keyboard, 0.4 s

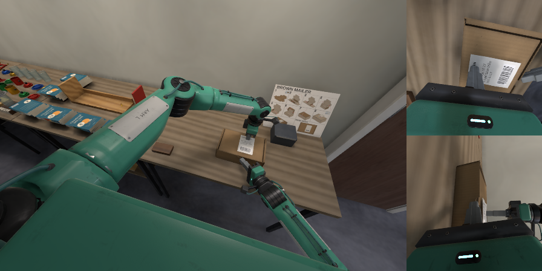R 193 641 369, -37 23 90, -8 -97 21, 0. L 242 619 500, 0 100 2, -33 2 -94, 0. Base. Camera 711, 0 77 64, 100 0 0

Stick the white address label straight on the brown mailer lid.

L> a10 f1 s31
